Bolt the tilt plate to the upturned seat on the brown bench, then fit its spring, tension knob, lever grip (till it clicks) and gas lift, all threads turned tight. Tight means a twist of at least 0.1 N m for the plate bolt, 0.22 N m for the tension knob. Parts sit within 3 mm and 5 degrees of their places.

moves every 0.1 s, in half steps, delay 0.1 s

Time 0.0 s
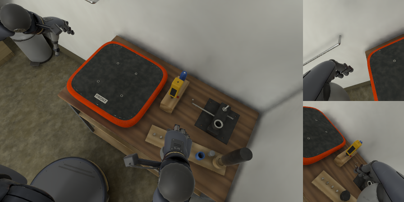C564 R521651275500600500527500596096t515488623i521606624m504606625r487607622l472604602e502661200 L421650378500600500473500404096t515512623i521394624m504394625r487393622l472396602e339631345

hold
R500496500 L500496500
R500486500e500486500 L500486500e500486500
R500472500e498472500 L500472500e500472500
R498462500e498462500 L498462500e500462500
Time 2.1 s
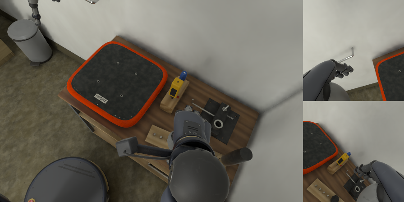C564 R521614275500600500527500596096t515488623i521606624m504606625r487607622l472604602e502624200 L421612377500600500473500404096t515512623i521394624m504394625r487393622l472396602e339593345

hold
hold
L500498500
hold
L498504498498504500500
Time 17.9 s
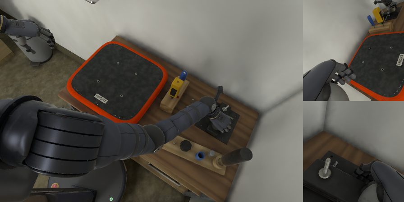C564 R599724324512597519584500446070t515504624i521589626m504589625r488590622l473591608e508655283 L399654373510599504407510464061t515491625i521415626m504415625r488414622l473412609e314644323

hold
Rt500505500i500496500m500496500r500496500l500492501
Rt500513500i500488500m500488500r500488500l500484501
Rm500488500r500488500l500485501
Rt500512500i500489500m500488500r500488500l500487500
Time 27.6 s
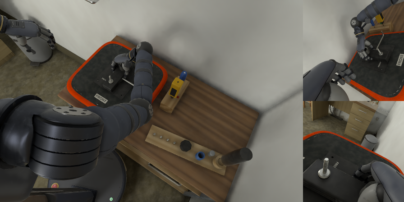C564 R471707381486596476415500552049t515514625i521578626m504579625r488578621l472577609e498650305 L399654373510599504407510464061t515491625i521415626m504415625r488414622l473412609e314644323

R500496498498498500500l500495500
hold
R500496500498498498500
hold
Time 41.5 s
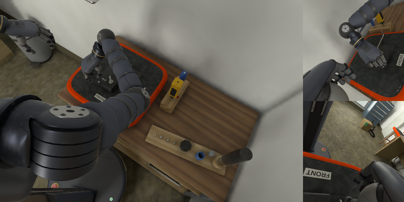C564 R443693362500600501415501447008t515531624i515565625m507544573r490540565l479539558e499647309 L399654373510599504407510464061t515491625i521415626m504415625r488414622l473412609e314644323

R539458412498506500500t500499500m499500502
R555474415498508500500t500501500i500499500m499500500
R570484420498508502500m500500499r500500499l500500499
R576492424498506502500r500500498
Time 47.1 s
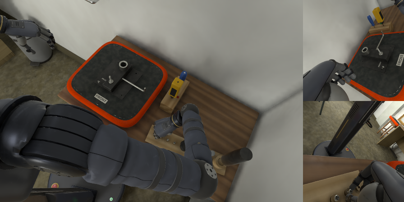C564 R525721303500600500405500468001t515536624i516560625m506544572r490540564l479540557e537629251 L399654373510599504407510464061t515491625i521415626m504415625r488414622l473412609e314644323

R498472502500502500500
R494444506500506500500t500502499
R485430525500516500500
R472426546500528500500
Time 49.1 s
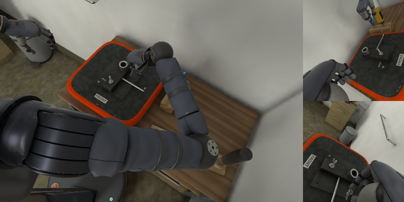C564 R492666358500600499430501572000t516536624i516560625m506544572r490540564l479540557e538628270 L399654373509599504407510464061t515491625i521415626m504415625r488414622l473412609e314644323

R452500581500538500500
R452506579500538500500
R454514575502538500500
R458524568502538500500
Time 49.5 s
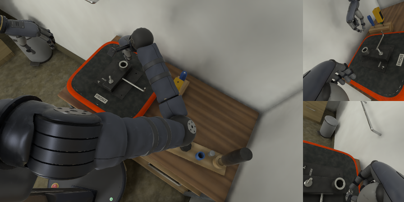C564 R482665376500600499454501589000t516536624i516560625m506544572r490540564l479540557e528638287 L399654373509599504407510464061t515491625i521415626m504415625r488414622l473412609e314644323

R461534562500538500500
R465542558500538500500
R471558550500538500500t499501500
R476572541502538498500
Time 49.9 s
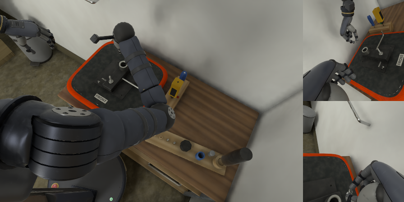C564 R473672391500600499481501598000t516536624i516560625m506544572r490540564l479540557e514645299 L399654373509599504407510464061t515491625i521415626m504415625r488414622l473412609e314644323

R480586531502538498500
R483592525500536500500
R489588519500530500500
R493578514500522500500
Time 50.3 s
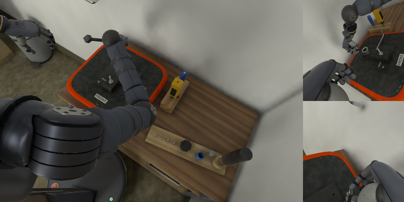C564 R468689399500600500509500600001t515536624i516560625m506544572r490540564l479540557e500651302 L399654373510599504407510464061t515491625i521415626m504415625r488414622l473412609e314644323

R496566506500512500500
R500554500
R502530498
R502510498
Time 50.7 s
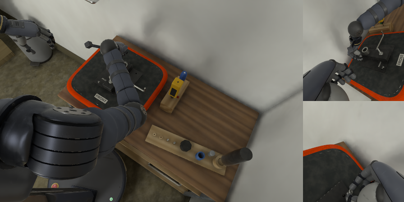C564 R467704401500600499519501598001t515536624i516560625m506544572r490540564l479540557e492654302 L399654373510599504407510464061t515491625i521415626m504415625r488414622l473412609e314644323

hold
Rt501502499
hold
R500508500
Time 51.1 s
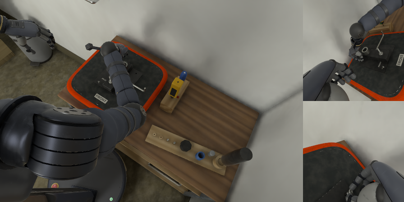C564 R467705401500600500519500598001t515536624i516560625m506544572r490540564l479540557e492654302 L399654373510599504407510464061t515491625i521415626m504415625r488414622l473412609e314644323

R500516500
R500516498t500501500
R500512498
R500508500
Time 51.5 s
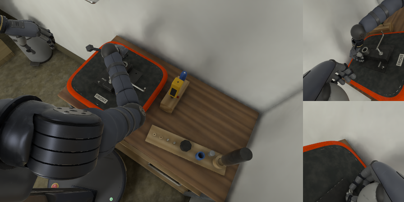C564 R467707401500600500519500598000t515536624i516560625m506544572r490540564l479540557e492654302 L399654373510599504407510464061t515491625i521415626m504415625r488414622l473412609e314644323

Rt500502500
hold
hold
Rt500501500
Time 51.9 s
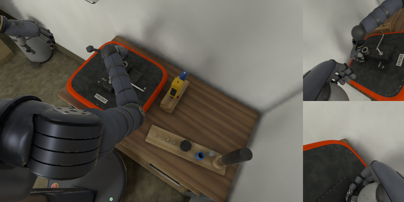C564 R467708401500600500519500598001t515536624i516559625m506544572r490540564l479540557e492654302 L399654373510599504407510464061t515491625i521415626m504415625r488414622l473412609e314644323

Rt500500499i500499500
Rt500498500i500502500
Rt500497500i500503500
Rt500497500i500504500
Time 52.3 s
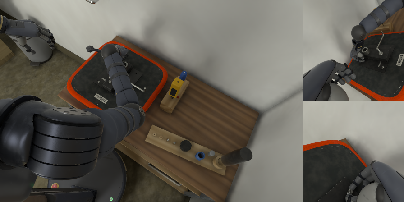C564 R467708401500600500519500598001t515535624i516559625m506544572r490540564l479540557e492654302 L399654373510599504407510464061t515491625i521415626m504415625r488414622l473412609e314644323

hold
Rt500497500
hold
R500486500i499501500
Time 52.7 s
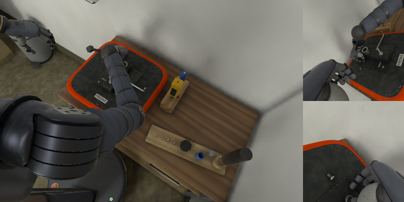C564 R467708401500600500519500598005t515533624i516562625m506544572r490540564l479540557e492654302 L399654373510599504407510464061t515491625i521415626m504415625r488414622l473412609e314644323

R500458498
R504430496500504500500t500498500i499500500m500500501r500500501l500500501
R507410488500506500500m500500502r500500502
R511400481500506500500l500500502e526488505
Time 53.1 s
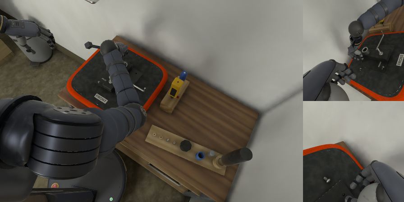C564 R467700401500600500521500598007t515531624i515563625m506544572r490540564l479540557e493654302 L399654373510599504407510464061t515491625i521415626m504415625r488414622l473412609e314644323

R513396481500508500500i500501500e527486509
R515396479500508500500m500500501l500499501e521484513
R515398475498508500500
R520402469498510498500
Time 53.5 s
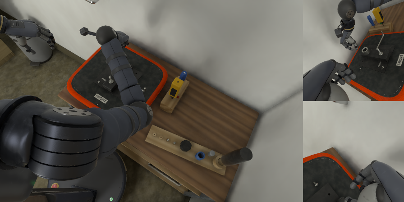C564 R470675396500600500527500596009t515530624i515564625m506544574r490540566l479539559e499650303 L399654373510599504407510464061t515491625i521415626m504415625r488414622l473412609e314644323

R526408459498510500500
R535418446500510500500
R544432433500510500500
R550450423498510500500
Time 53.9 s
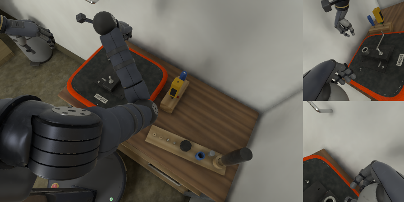C564 R475657388500600501533499594009t515530624i515564625m506544574r490540566l479539559e503649303 L399654373510599504407510464061t515491625i521415626m504415625r488414622l473412609e314644323

R554464417498510500500
R557478413498510500500
R559492411498508500500
R557504411498508500500e549498409
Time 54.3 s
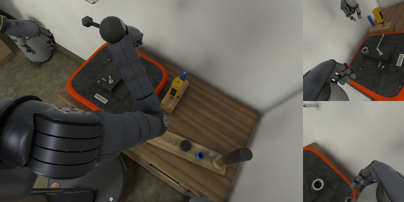C564 R487649370500600501540499592009t515530624i515564625m506544574r490540566l479539559e512649293 L399654373510599504407510464061t515491625i521415626m504415625r488414622l473412609e314644323

R557516411498510500500
R557526413498510500500
R555534415500508500500
R552544419500508498500
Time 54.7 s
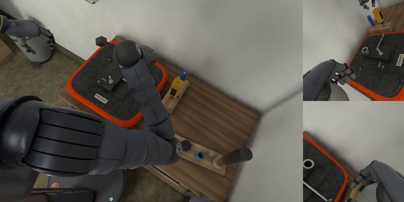C564 R501653348499600500547500588009t515530624i515564625m506544574r490540566l479539559e522647262 L399654373510599504407510464061t515491625i521415626m504415625r488414622l473412609e314644323

R548554423498510498500
R546562427498510500500
R544568431500510500500
R542574434500508498500
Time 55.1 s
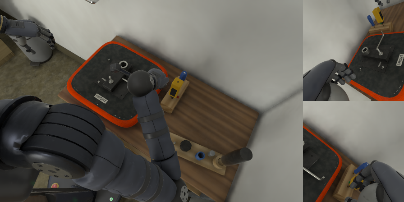C564 R512665331500600500553500585009t515530624i515564625m506544574r490540566l479539559e518643233 L399654373510599504407510464061t515491625i521415626m504415625r488414622l473412609e314644323

R539578438500508498500
R537580440500508500500
R537582442500510500500
R537584444500510500500
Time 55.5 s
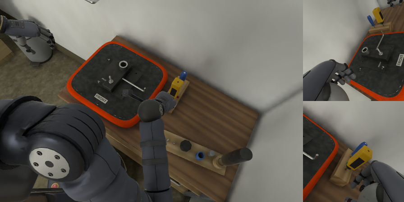C564 R519680319500600500557500582009t515530624i515564625m506544574r490540566l479539559e510639218 L399654373510599504407510464061t515491625i521415626m504415625r488414622l473412609e314644323

R535584446500508500500
R535584446500508498500
R533584446500508498500
R529574452500508500500
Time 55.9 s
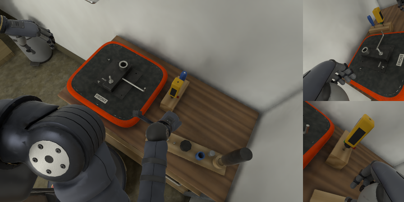C564 R528701305500600500563500577009t515530624i515564625m506544574r490540566l479539559e498636208 L399654373510599504407510464061t515491625i521415626m504415625r488414622l473412609e314644323

R524558463500506500500
R515536475
R505514490500502500500
hold
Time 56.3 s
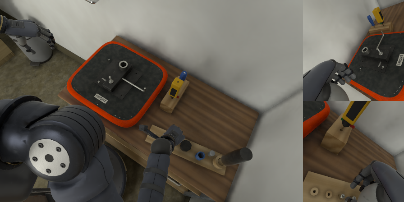C564 R532711298500600500566500575009t515530624i515564625m506544574r490540566l479539559e496636206 L399654373510599504407510464061t515491625i521415626m504415625r488414622l473412609e314644323

hold
hold
R500500500
R500504500
R502526502e505508510
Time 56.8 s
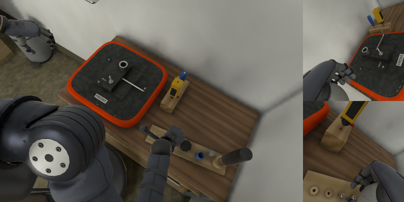C564 R533711298500600500566500575009t515530624i515564625m506544574r490540566l479539559e496637206 L399654373510599504407510464061t515491625i521415626m504415625r488414622l473412609e314644323

R502546504
R502544502
R500534500
R500518500
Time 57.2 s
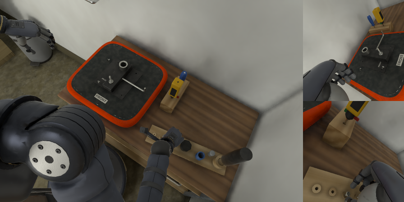C564 R533719299500600500566500575009t515530624i515564625m506544574r490540566l479539559e495640209 L399654373510599504407510464061t515491625i521415626m504415625r488414622l473412609e314644323

hold
hold
R500498500498498500500
R500498500t500503500i500498500
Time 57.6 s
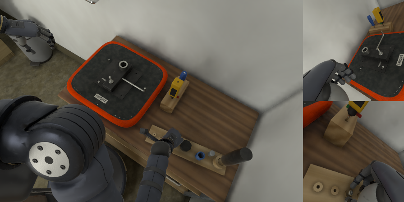C564 R533721299500600500566500575009t515530624i515564625m506544574r490540566l479539559e495641210 L399654373510599504407510464061t515491625i521415626m504415625r488414622l473412609e314644323

Rt500504500i500497500
hold
Rt500503500i500497500
Rt500503500i500497500
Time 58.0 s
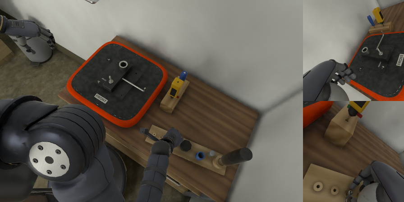C564 R533721299500600499566500576003t515534624i516561625m506544574r490540566l479539559e495640210 L399654373510599504407510464061t515491625i521415626m504415625r488414622l473412609e314644323

Rt500503500i500497500
Rt500503500i500497500
Rt500499500i500496500
Rt500501500i500499500m500500499
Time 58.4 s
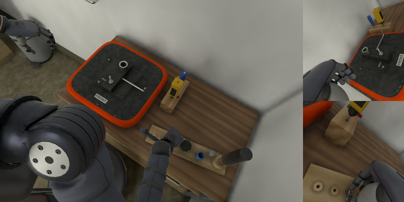C564 R533721299500600499566500576001t515536624i516559625m506544574r490540566l479539559e495640210 L399654373510599504407510464061t515491625i521415626m504415625r488414622l473412609e314644323

Rm500500498r500500499l500500499
Rt501504499i500499499
Rm500500498r500500498l500501498
hold
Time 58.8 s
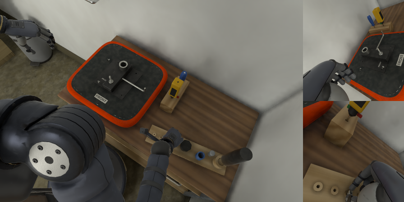C564 R533721299500600499566500576000t515536624i516559625m506544572r490540565l478539558e495640210 L399654373510599504407510464061t515491625i521415626m504415625r488414622l473412609e314644323

hold
R496470502t500502500
R490442509
R468438530
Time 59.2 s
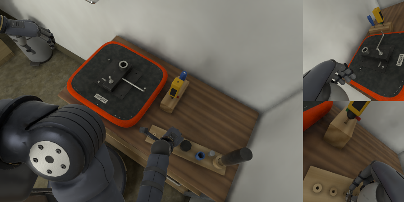C564 R532717299500600499566500575000t515536624i516559625m506544572r491540564l478540557e496639209 L399654373510599504407510464061t515491625i521415626m504415625r488414622l473412609e314644323

R443444553
R429448564
R426450568
R424458568e477548551
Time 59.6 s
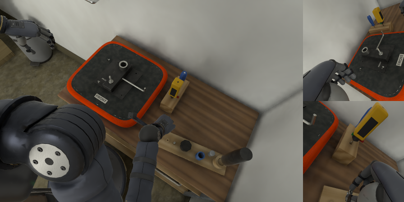C564 R520705310500600499566500575000t515536625i516559625m506544572r491540564l478540557e492643212 L399654373510599504407510464061t515491625i521415626m504415625r488414622l473412609e314644323

R424466570e475550559
R422476570e466554570
R418484573e458552574
R418490575e460546578
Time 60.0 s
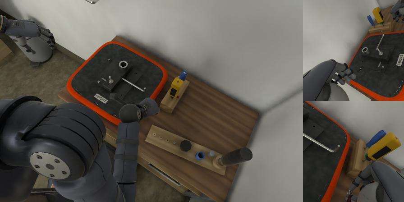C564 R503698326500600499566500575000t515536625i516559625m506544572r491540564l478540557e486655225 L399654373509599504407510464061t515491625i521415626m504415625r488414622l473412609e314644323

R418496575e482536581
R418500575e501528584
R420502571e515520587
R431508562e512514579
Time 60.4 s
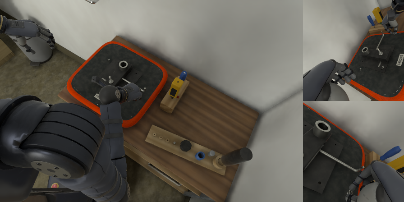C564 R484697343500600499566500575000t515536625i516559625m506544572r491540564l478540557e481663243 L399654373510599504407510464061t515491625i521415626m504415625r488414622l473412609e314644323

R445518551e508510564
R465532528e514502535
R488540509e515498509
R500528498
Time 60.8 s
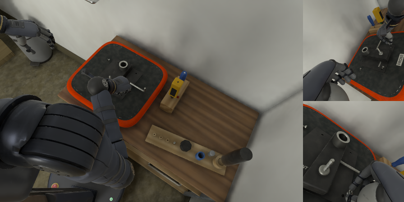C564 R474703352501600499566500575000t515536625i516559625m506544572r491540564l478540557e484665257 L399654373510599504407510464061t515491625i521415626m504415625r488414622l473412609e314644323

hold
hold
hold
R500508500
